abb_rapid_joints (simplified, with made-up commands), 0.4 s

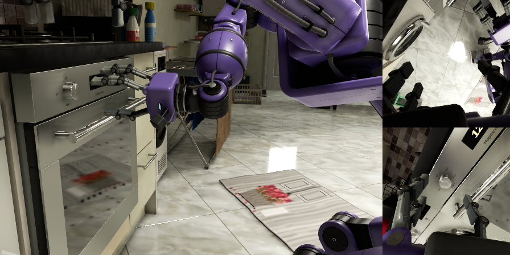R joints 151 15 -114 108 3 -87 -161, 607 322 802, 84 54 0, 19 -29 -94, 85. L joints -65 98 137 99 112 -115 21, 463 458 952, 0 0 -100, 0 -100 0, 128. Torso joints 139. Camera -64 762 936, 65 -71 -26, -73 -68 1
T_ROB_R: MoveAbsJ [151.2,15.0,-113.5,108.4,3.2,-87.4,-160.9], v10, fine, tool0;
T_ROB_R: g_MoveTo 84.7;
T_ROB_L: MoveAbsJ [-64.5,98.3,136.6,99.1,111.6,-115.2,21.3], v10, fine, tool0;
T_ROB_L: g_MoveTo 128.0;
Set_torso [138.9];

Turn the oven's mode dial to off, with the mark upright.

Stop;
